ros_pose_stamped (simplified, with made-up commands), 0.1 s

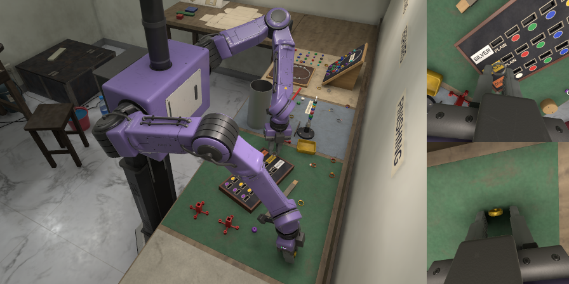R 591 -135 17, 27 1 -96, 4 -100 0, 38. L 402 188 112, 3 -4 -100, -86 -51 0, 20. Base. Camera 563 -606 930, -34 62 -70, 88 47 -1
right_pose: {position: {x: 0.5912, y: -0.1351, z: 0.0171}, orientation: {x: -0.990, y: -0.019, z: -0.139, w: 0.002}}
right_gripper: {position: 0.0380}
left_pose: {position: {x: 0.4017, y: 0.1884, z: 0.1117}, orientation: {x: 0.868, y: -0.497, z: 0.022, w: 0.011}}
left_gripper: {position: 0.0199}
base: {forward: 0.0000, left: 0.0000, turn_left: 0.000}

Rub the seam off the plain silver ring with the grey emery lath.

right_pose: {position: {x: 0.5899, y: -0.1346, z: 0.0350}, orientation: {x: -0.990, y: -0.018, z: -0.139, w: 0.002}}
left_pose: {position: {x: 0.4060, y: 0.1530, z: 0.1123}, orientation: {x: 0.868, y: -0.487, z: 0.089, w: 0.043}}
left_gripper: {position: 0.0004}
